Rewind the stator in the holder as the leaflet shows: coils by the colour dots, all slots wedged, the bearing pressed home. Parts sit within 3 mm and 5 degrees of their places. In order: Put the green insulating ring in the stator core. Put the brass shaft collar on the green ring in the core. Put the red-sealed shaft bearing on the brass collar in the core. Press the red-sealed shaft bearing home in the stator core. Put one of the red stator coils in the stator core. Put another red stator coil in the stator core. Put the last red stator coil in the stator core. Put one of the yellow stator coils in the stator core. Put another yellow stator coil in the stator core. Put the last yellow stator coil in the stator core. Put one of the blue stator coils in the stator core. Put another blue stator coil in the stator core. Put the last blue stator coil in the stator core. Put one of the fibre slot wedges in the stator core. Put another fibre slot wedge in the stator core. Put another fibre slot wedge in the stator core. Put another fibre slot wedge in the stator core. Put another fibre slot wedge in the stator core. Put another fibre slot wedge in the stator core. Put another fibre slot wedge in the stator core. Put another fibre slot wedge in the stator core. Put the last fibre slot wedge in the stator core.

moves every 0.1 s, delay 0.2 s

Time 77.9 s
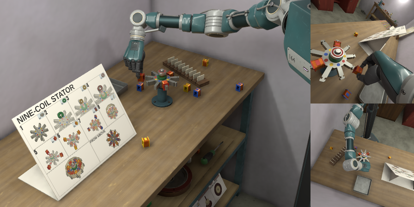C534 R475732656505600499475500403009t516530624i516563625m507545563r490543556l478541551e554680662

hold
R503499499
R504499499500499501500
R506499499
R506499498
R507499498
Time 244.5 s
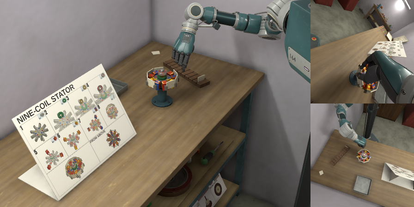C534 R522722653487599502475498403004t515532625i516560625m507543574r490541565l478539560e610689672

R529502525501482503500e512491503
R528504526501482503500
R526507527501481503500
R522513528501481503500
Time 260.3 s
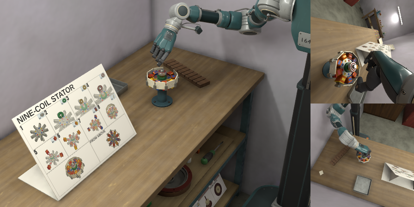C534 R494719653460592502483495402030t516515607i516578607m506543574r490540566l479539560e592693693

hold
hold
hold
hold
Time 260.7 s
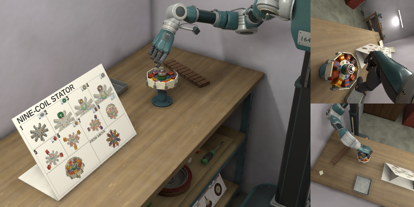C534 R493719651460592501486495401030t516515607i516578607m506543574r490540566l479539560e589693694

R500504511500504501500
R500509523501508501500
R501514536501511502500
R500516543502513503500
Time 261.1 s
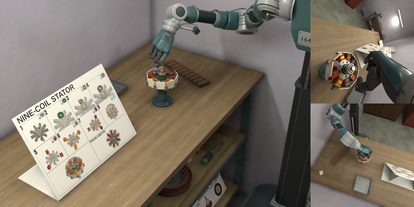C534 R493719652459591502484495401030t516515607i516578607m506543574r490540566l479539560e590693694

R500518548502515503500
R499518548502516503500
R499519549502516503500
R499519548503516502500
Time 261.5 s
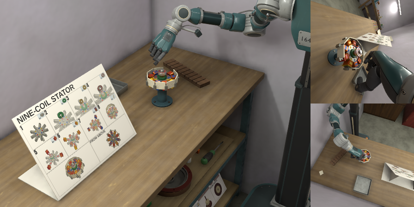C534 R493726670458590511467496406030t516515607i516578607m506543574r490540566l479539560e599695692

R499518549503516502500
R498518548503516502500
R498519549503516502500
R498518549503516502500
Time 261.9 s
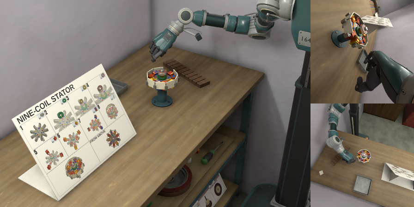C534 R493734691459588523446497416030t516515607i516578607m506543574r490540566l479539560e603697690

R499518549504516502500
R498517548504515502500
R498516548504515502500
R498515549504516501500
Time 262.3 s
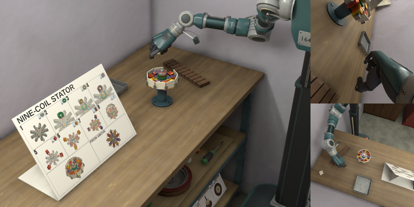C534 R493742713463586535428498430030t516515607i516578607m506543574r490540566l479539560e603699689

R498514550504516501500
R497512551504516501500
R498511551504516501500
R498509551504516501500
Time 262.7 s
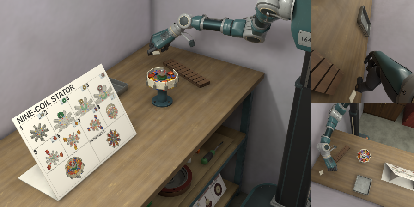C534 R492748732470584545416500445030t516515607i516578607m506543574r490540566l479539560e597699689

R498509549504515501500
R497509544504514500500
R498510532503510500500
R499510519502506500500
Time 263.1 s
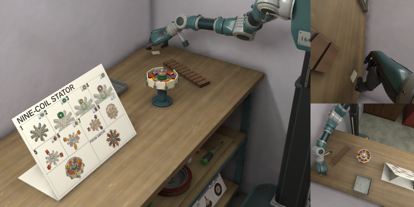C534 R492754757482581555405500468030t516515607i516578607m506543574r490540566l479539560e587696690

R500506508501503500500
R500501501
hold
hold
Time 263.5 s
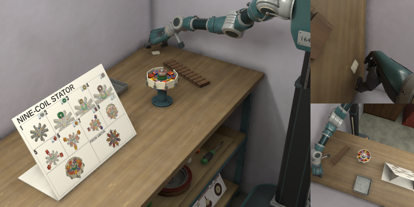C534 R492758767488580559403501478030t516515607i516578607m506543574r490540566l479539560e577693691

R500498497
hold
R500501497
R500507497
R500510498
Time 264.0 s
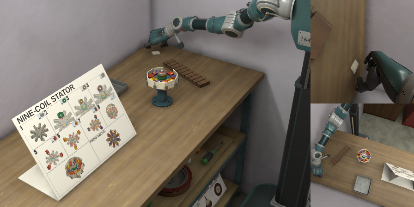C534 R492758767488580559402501478030t516515607i516578607m506543574r490540566l479539560e576693691

R501510498
R501507498
hold
hold
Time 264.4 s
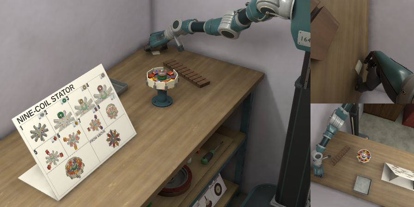C534 R491762767488580559403501478030t516515607i516578607m506543574r490540566l479539560e573694689

R502498497
hold
hold
R501499497
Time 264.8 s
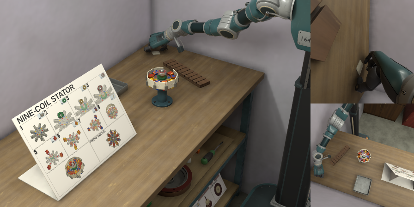C534 R491763767488580559402501478030t516515607i516578607m506543574r490540566l479539560e572693689

R501500497
R501501497
R501502497
R501498497
hold
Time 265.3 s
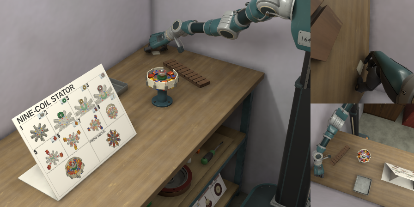C534 R491764767488580559403501478030t516515607i516578607m506543574r490540566l479539560e571694689

hold
hold
hold
hold
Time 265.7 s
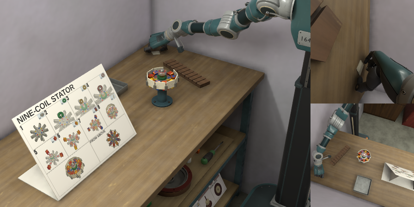C534 R491764767488580559402501478030t516516607i516578607m506543574r490540566l479539560e572694689

Rt501505499i501495500
hold
Ri500495500
Rt500504500i500495500
Ri500495500
Ri500495500
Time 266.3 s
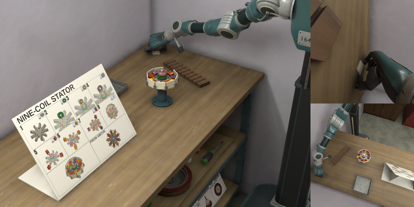C534 R491764767488580559403501478024t517520606i517574607m506543574r490540566l479539560e572694689

Rt500499500i500499500
R502500498t500501499i500497499m500500498r500500498l500500498
Rt500502499m500500497r500500497l501500497
R501500497t501504499i501496499m500500497r500500497
Ri501495499m500500497r500500497l501500497
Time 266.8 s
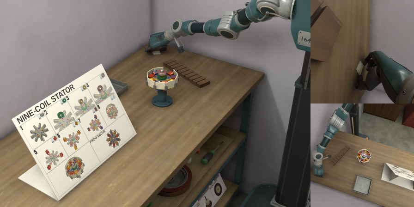C534 R491764767488580559403501478021t516520607i517571607m506544574r490540566l479539559e572694689

Rm500500497r500500497
Rt500504499m500500497r500500497l500500498
Rm500500497r500500497l500500498
hold
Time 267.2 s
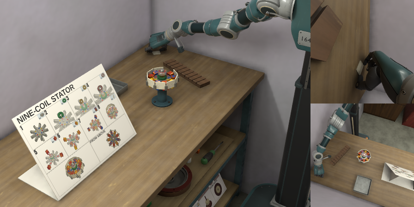C534 R491764767487580559403501478021t517521607i517571608m506544570r490540562l479539556e571694689

Rm500500497r500501498l500501498
hold
hold
R499491493500497500500m500501499r499501499l500501499
R498485486500494500500
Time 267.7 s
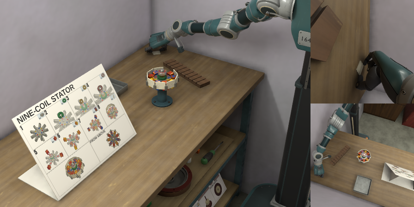C534 R491764767488580559403501478021t516521607i517571608m506544565r490541558l479540553e571694689

R495485475501489500500
R492491465500484500500
R489495460500481500500
R489497459500480500500
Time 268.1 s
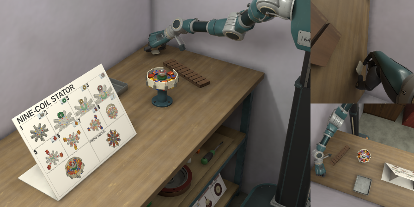C534 R489760760481580557406502467021t516521607i517571608m506545564r490542557l478541552e578695689

R491498459500480500500
R494498459500480500500
R499499459499480500500
R503499459499480500500
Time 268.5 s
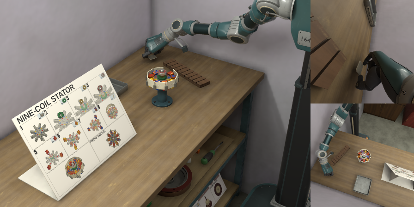C534 R484759744466580550419502442021t516521607i517571608m506545564r490542557l478541552e582699688

R508499460499480500500
R511499461500480500500
R515500462500480500500
R517500462500481500500
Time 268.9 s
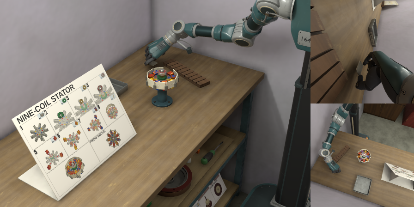C534 R485758727453580538439501421021t516521607i517571608m506545564r490542557l478541552e587702686

R518500464499481500500
R517502467499482500500
R512506476500487500500
R507509484500493500500
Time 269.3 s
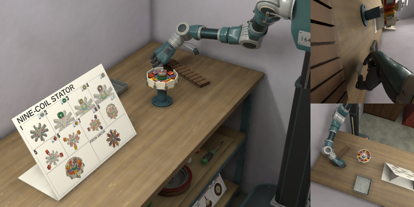C534 R492758711444580523463501407021t516521607i517571608m506545564r490542557l478541552e594704684

R504506491500497499500
R502502496
hold
hold
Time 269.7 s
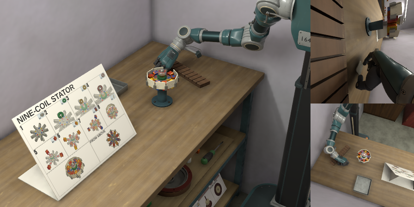C534 R494761705443580518472502404021t516521607i517571608m506545564r490542557l478541552e596705683

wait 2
R500500499499500500500
R500502500498499498500
R500503500
R500504499500500498500
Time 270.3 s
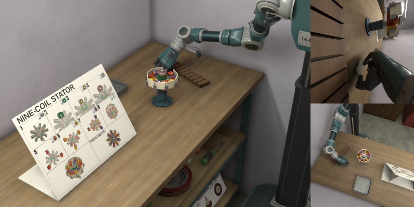C534 R494761705443580517472501404021t516521607i517571608m506545564r490542557l478541552e596705683

R501504498
R501502499
R501501499
hold
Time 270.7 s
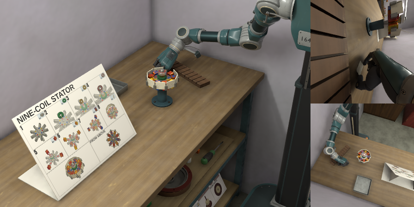C534 R494763705445582516472501404021t516521607i517571608m506545564r490542557l478541552e594704684

hold
Rt501502499i500498499
Rt501500500i500499500
Rt500499500i500501500
Rt499498500i500502500
Rt499497500i500503500
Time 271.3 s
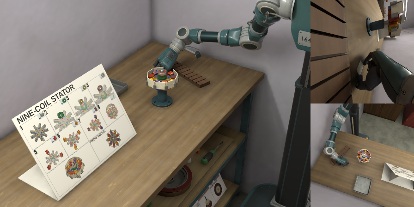C534 R494763706445582516472501404022t517521607i517571608m506545564r490542557l478541552e594704683

Rt500496500i500504500
Rt499494502i499509502m500499504r500500502l500499502
Rt499496502i498509502m500500506r500500504l500500503
Ri499508501m500500506r500499503l500499504
Ri499505501m500500506r501497504l500500503
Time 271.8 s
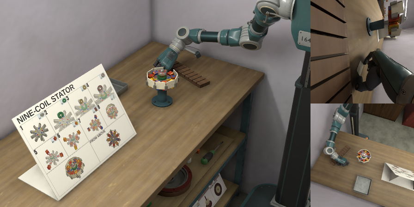C534 R494763706445582516472501404029t516516607i516575608m506544565r490542558l478541552e594704684

R500496498500501500500r500498504
R499488498500503500500t501499500i500500501r500499503l500500502
R498483499500508500500i500497500m500500501r500501503l501499503
R497485499500513500500t500500499r500501501l500500501
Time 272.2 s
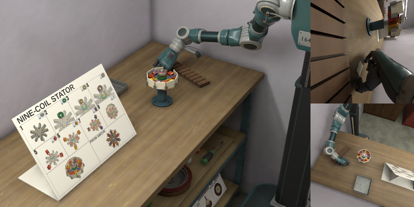C534 R494763705445582516472501404034t515514609i515583610m506544573r490539563l478541556e594704684

R496488499500517501500t500502500i501496500r500501501l501499501
R494489500500519501500t500505499i501494499m500500498r500501498l501499499
R494490500500519500500t500502500i500498500m500500501r500500501l501499501
R494490500500519500500t500503499i500497499m500500499r500500499l500500499
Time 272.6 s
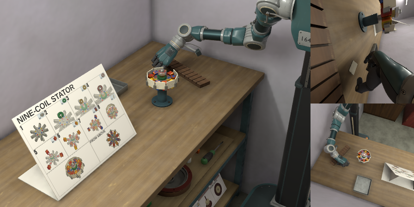C534 R493757706449582525456500410033t516514608i515580610m506544574r490540565l478540558e599705683

R493490500500520500500t500499499i500502498m500500501r500500501l500500501
R493489500500520501500r500500501
R493490501500519500500t500498500i500502499
R493490501500519500500
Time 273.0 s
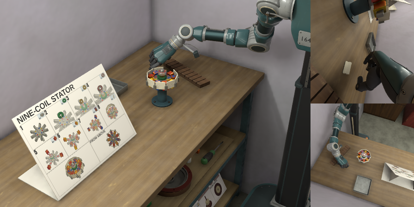C534 R491753707458582539433501426028t516517607i516577608m506544573r490540565l479539558e602706681

R492490501500519500500e487515482
R492490501500519500500
R492490502500520500500
R492490502501520500500
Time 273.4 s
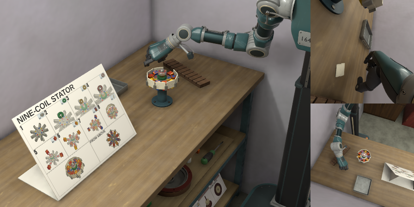C534 R488749709470582549415500447030t516516607i516579607m506544574r490540566l479539559e600711676

R492491502501519500500
R492490502500519500500
R493490503500519500500
R493490503501520500500
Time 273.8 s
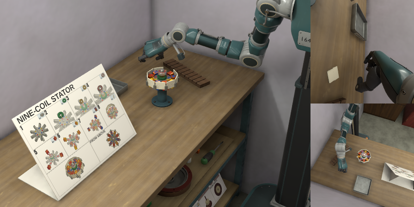C534 R485746710485582555404500473030t516516607i516579607m506544574r490540566l479539559e592717667

R493490503501520500500
R493490503500519500500
R493489504500519500500
R495489504500519499500
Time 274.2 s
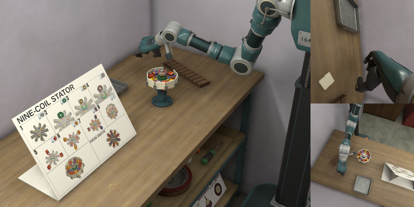C534 R483742712501582557400500501030t516516607i516579607m506544574r490540566l479539559e582720658

R498491502500519499500
R504497500501519500500
R508503498501519500500
R508505496500519500500
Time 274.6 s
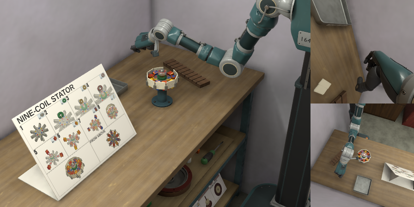C534 R481738714517582554404501528030t516516607i516579607m506544574r490540566l479539559e570719652

R507506496500519500500
R507507496500520500500
R507507496500520499500
R507507496500519499500
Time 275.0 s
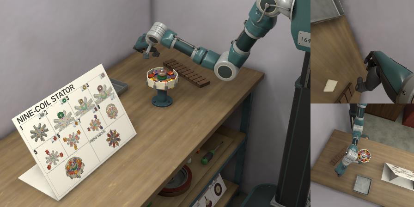C534 R484740712531582548416500554030t516516607i516579607m506544574r490540566l479539559e565719646

R507507496500519500500
R507507497500519500500
R507507497500519500500
R507508497500519500500
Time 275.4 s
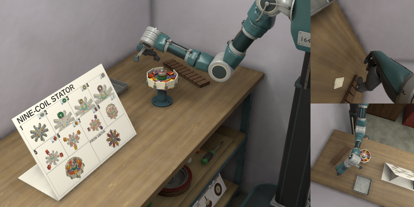C534 R488743710543582537434501575030t516516607i516579607m506544574r490540566l479539559e558717641

R507507497500519500500
R507507497500519500500
R507507497500520500500
R508508497499520500500
